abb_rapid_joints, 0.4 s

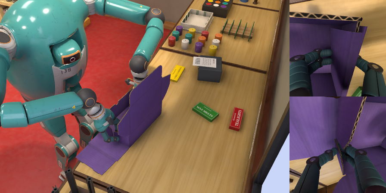R joints 80 63 -73 113 68 -60 -21, 500 -132 40, 30 25 -92, -9 97 24, 0, tips 0 -8 144, 12 6 147, -12 8 146. L joints 86 43 -76 99 74 -86 -15, 472 94 14, 7 7 -99, 0 100 8, 22, tips 0 19 128, 12 -20 130, -12 -20 130. Torso joints 458. Base. Camera 1012 -659 933, -43 59 -68, 82 58 -1
T_ROB_R: MoveAbsJ [80.1,63.1,-73.3,112.8,68.4,-59.7,-20.8], vmax, fine, tool0;
T_ROB_R: g_MoveTo 0.0;
T_ROB_R: Set_thumb [0.0,-7.7,144.4];
T_ROB_R: Set_index [11.5,6.3,146.8];
T_ROB_R: Set_middle [-11.5,8.4,146.1];
T_ROB_L: MoveAbsJ [86.2,43.3,-75.7,99.4,74.4,-85.6,-15.3], vmax, fine, tool0;
T_ROB_L: g_MoveTo 22.0;
T_ROB_L: Set_thumb [0.0,19.3,127.6];
T_ROB_L: Set_index [11.5,-20.0,129.9];
T_ROB_L: Set_middle [-11.5,-19.5,130.1];
Set_torso [457.6];
Set_base [0.0,0.0,0.0];

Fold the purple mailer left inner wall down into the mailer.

T_ROB_R: MoveAbsJ [80.0,63.0,-73.4,112.5,68.6,-59.7,-20.9], vmax, fine, tool0;
T_ROB_R: Set_thumb [0.0,-1.1,141.6];
T_ROB_R: Set_index [11.5,-2.5,142.7];
T_ROB_R: Set_middle [-11.5,-3.2,140.8];
T_ROB_L: MoveAbsJ [86.2,43.4,-75.7,99.4,74.3,-85.6,-15.5], vmax, fine, tool0;
T_ROB_L: g_MoveTo 1.5;
T_ROB_L: Set_thumb [0.0,9.2,124.4];
T_ROB_L: Set_index [11.5,-9.6,125.6];
T_ROB_L: Set_middle [-11.5,-8.2,125.0];
